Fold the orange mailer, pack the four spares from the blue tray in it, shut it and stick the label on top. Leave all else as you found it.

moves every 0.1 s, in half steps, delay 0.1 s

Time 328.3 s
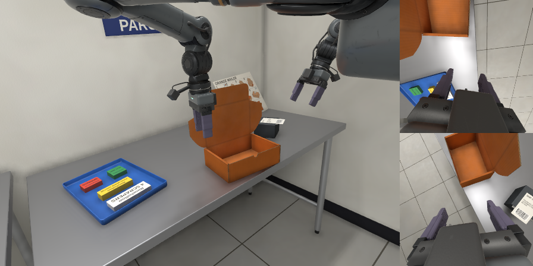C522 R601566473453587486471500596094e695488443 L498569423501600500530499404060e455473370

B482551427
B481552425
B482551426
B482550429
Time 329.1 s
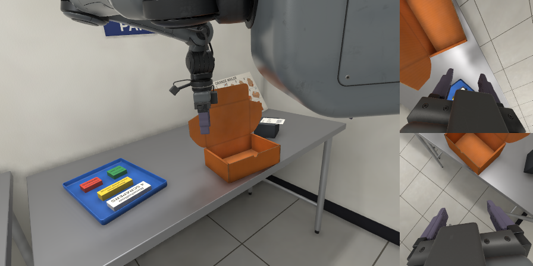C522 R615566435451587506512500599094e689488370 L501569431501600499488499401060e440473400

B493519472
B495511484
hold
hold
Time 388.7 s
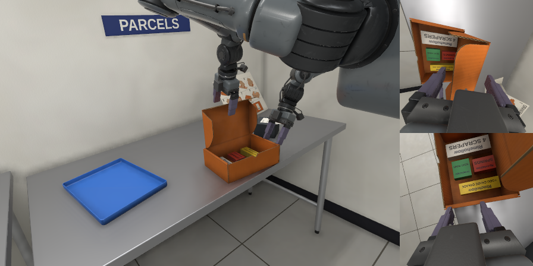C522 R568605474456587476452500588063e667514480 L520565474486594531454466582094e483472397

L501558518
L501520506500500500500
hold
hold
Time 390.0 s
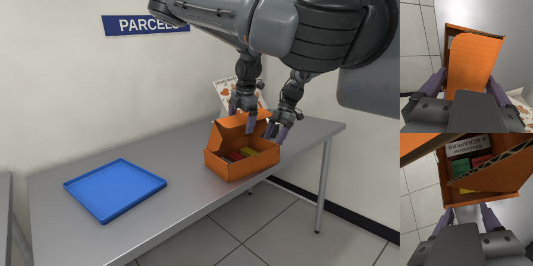C522 R569605474456587476452500588063e667515480 L535580452491598517452481586094e487478405

L522544459484500491460
L509538484489500494500
L496528509
L486518522
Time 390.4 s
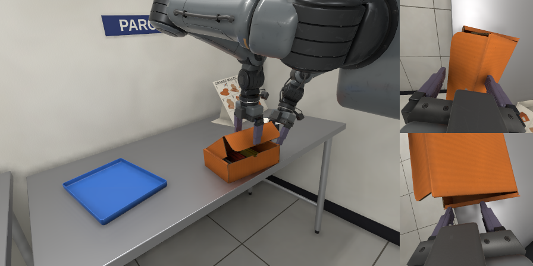C522 R569605474456587476452500588063e667514480 L537587448495599509451489587087e486483406

L485512526
L487506523
L489500517
L494498511
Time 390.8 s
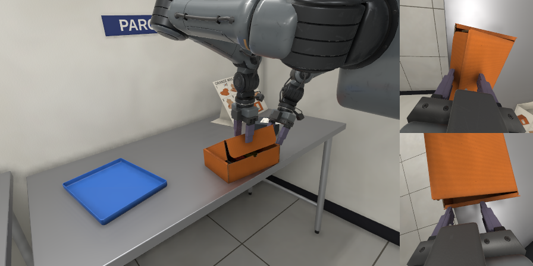C522 R569605474456587476452500588063e667515480 L534589453495600509451490587054e487485407

hold
hold
hold
L503514492
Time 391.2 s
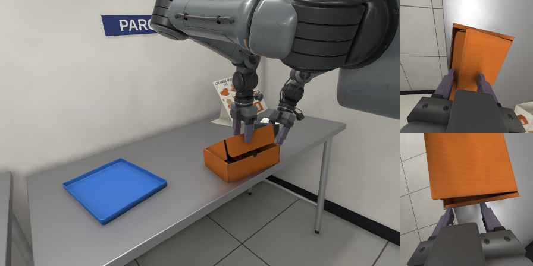C522 R569605474456587476452500588063e667515480 L534589453495600509451490587054e487485407

L507528485502500501526
L508534483
L508534483
L510534480
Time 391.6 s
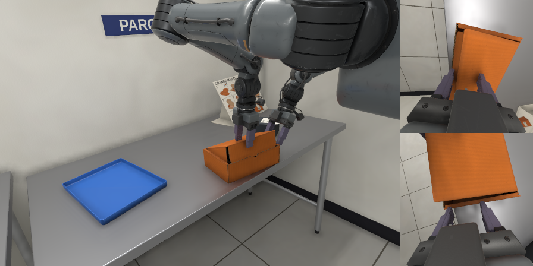C522 R569605474456587476452500588063e667514480 L535595450495599510451489587069e487488408

L514536475e504518508
L515536474e506518509
L514536475e504520508
L509530482
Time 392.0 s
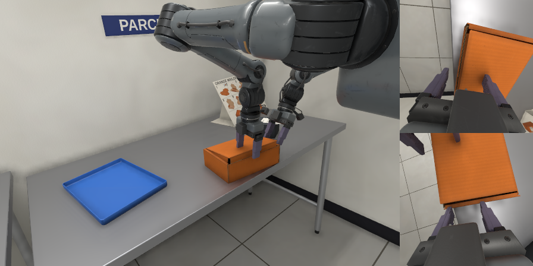C522 R569605474456587476452500588063e667514480 L538603445494599510451489587080e488493410

L504524491
L501516496
L501508498
hold
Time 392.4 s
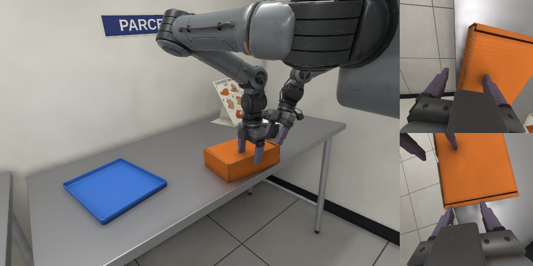C522 R568605474456587476452500588063e667514480 L539605444494599510451488587080e488495411

hold
R521472511505498504473 L501504498
R545442527511494511500 L501502498
R560446551524490521500 L501500498
R563472563533486530500 L501498498
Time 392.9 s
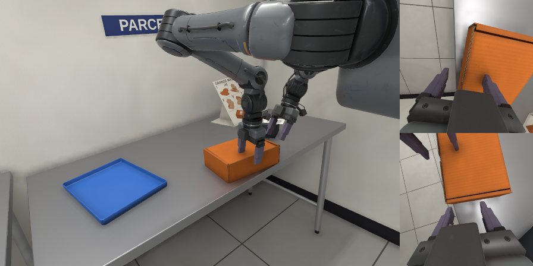C522 R575597478452585480449492586062e680510478 L539605444494599510451488587080e488495411

R563488569536482535500 L501496498
R565494573539482535500e602504459 L500494500
R566494575540484536500e586504460
R563494573539482538500 L496490502500500500460
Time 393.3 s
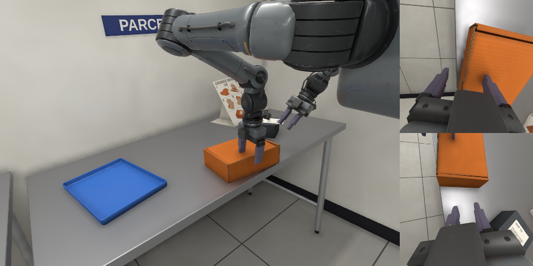C522 R589594494433574496446455571036e702511470 L539605444495599509451489587080e488494410

R563494573538482536500 L482466507501500498460
R561494575539484535500 L465446513501500498460
R561494575540484536500 L442452516503500500460
R561496575539482538500 L425470519503500500460
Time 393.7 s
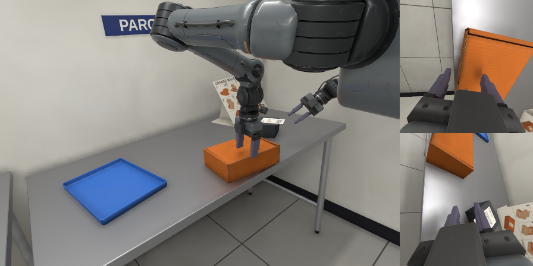C522 R601593508417556504453427550036e710514464 L535598446495599510451489587063e485490406

R556504578539482538500 L415482518502500497460
R539516578537484534500 L414484520502500497460e466486446
R498542562527490523500 L414484520503500500500e471500453
R464562543515494514500 L414484520503500500500e469514451
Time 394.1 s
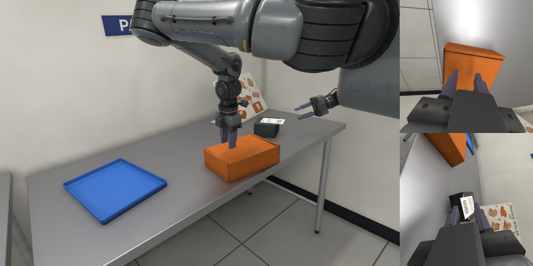C522 R614595527404528504473405517036e704529464 L515592450497599512451488586025e475487392

R464546520505498506500 L412484516503500500500e472510451
L419484516503500500500
L456492512
hold
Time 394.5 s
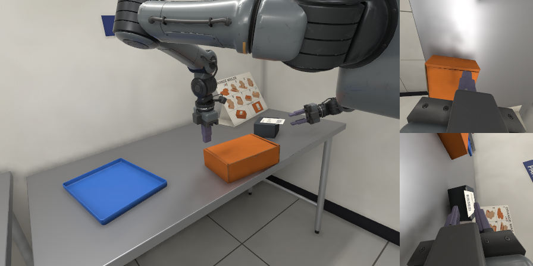C522 R609603531403524504477403512036e696536466 L497589454498599514451487586000e471488384

hold
hold
hold
L500500500
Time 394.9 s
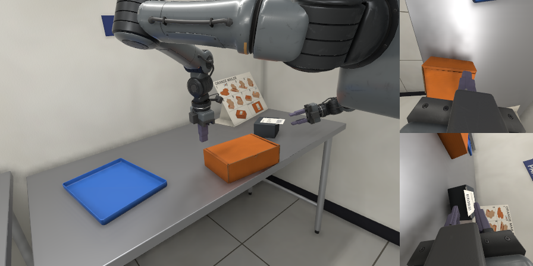C522 R609603531403524504477403512036e696535466 L497589454498599514451486586000e471488384

R484504505
R455508513
R442508513500500500464
R456504509
